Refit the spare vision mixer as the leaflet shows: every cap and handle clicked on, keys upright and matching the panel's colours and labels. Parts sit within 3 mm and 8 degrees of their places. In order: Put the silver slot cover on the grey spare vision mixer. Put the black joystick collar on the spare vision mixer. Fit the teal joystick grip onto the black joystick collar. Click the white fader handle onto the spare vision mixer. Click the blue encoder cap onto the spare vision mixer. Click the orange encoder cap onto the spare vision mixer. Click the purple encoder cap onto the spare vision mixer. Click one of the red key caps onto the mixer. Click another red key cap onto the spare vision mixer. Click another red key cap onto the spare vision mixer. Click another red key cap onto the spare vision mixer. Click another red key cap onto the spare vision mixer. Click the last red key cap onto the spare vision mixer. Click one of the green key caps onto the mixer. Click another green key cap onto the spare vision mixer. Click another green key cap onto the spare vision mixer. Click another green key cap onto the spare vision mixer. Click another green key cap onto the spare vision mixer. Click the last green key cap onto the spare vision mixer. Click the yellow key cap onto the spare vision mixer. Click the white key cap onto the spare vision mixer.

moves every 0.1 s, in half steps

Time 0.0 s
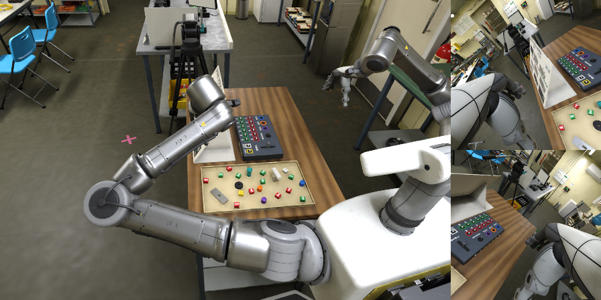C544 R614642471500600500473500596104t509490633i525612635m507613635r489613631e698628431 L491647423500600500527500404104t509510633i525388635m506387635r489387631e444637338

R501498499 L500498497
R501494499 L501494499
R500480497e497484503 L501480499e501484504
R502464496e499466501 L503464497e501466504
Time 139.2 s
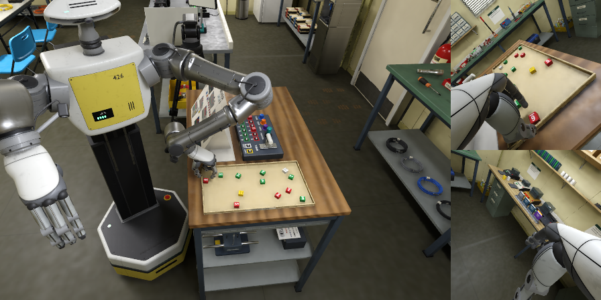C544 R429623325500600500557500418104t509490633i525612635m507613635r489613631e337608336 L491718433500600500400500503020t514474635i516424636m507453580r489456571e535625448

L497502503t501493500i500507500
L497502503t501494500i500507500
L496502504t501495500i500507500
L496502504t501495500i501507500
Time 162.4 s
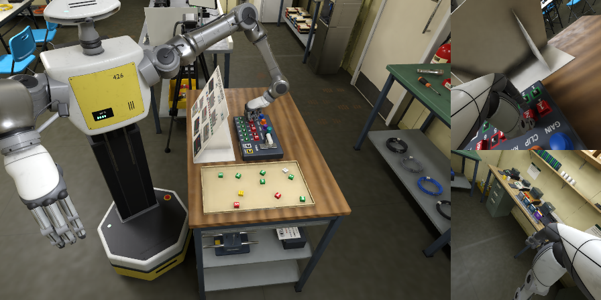C544 R429623325500600500557500418104t509490633i525612635m507613635r489613631e337609336 L544714526497600501599503514005t516465634i517436635m507451568r489453560e526599551

L499506501t504465484
L499500501t504465484
L499492501t504465484
L499488501t504465484
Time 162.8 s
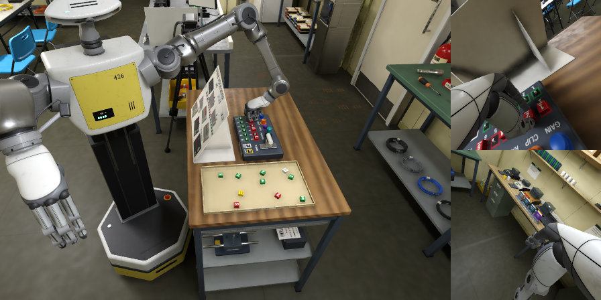C544 R430623325500600500557500418104t509490633i525612635m507613635r489613631e337609336 L544714526497600501599503514005t516465634i517436635m507451568r489453560e525599551

L497492500t504465484i507535482
L497496500t504465484
Lt504465484
Lt504465484
Lt504465484
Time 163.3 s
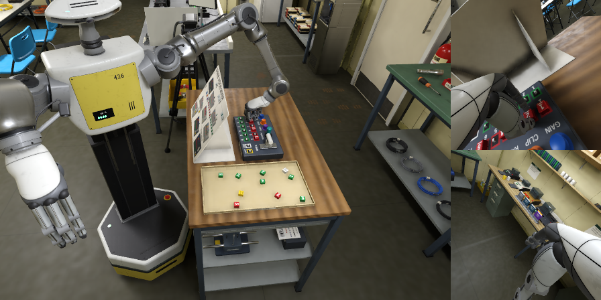C544 R430623325500600500557500418104t509490633i525612635m507613635r489613631e337609336 L544714526496600501599503514005t516465634i517436635m507451568r489453560e525599551

Lt504465484
Lt502473490i505527488
Lt501490497i502510497
Lt500501500i500499500
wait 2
Lt500500499i500500499
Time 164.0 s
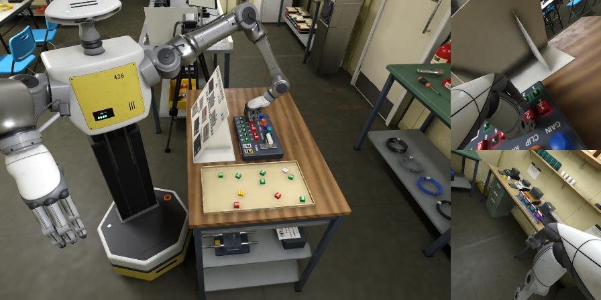C544 R430623325500600500557500418104t509490633i525612635m507613635r489613631e337609336 L544714526496600501599503514009t516467634i517433636m507451568r489453560e525599551

L497494500t500502499i500498499
L497486500t499506500i499494500m500501503r500501503
L496482501t498509500i499489500m500500505r500501506
L497480500t498508501m500501508r500501506
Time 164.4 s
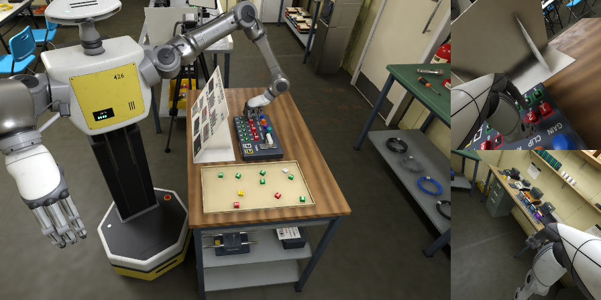C544 R430623325500600500557500418104t509490633i525612635m507613635r489613631e337609336 L544711526497600500599503514020t515474634i516425635m507452572r489454565e524598552

L499476496500498500500r500501506
L502468482500496500500m500500506r500502505
L505458463500494500500m500500504
L506454438500490500500r500501502
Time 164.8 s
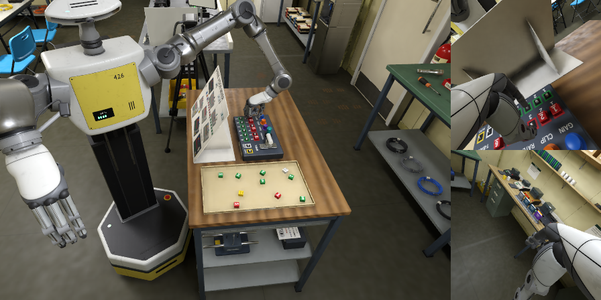C544 R430623325500600500557500418104t509490633i525612635m507613635r489613631e337609336 L545704520497600500598503518024t514477634i516421635m507453579r489456570e523596553

L510454416500486500500m500500502
L514460404500482500500
L516468400499482499500
L516474397499482499500
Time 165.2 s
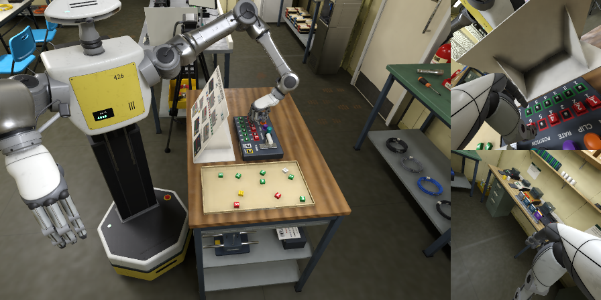C544 R430623325500600500557500418104t509490633i525612635m507613635r489613631e337609336 L549697500497600500596503529024t514477634i516421635m507453580r489457571e525597550

L514478396499482499500
L515482393499482499500
L513486395499482499500e534518451
L515490393499482499500e534516445
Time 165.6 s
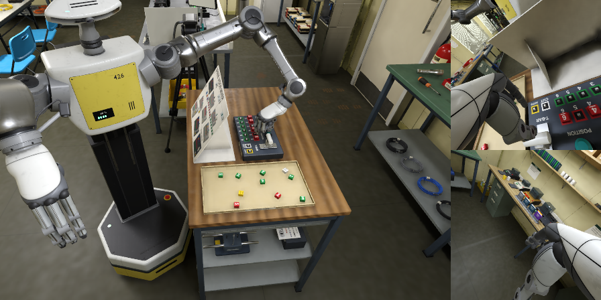C544 R430623325500600500557500418104t509490633i525612635m507613635r489613631e337609336 L553693477498600500591502542024t514477634i516421635m507453580r489457571e532601542

L517492393499482499500e533516441
L514498396499480499500
L514500396499480499500
L513506395497482497500
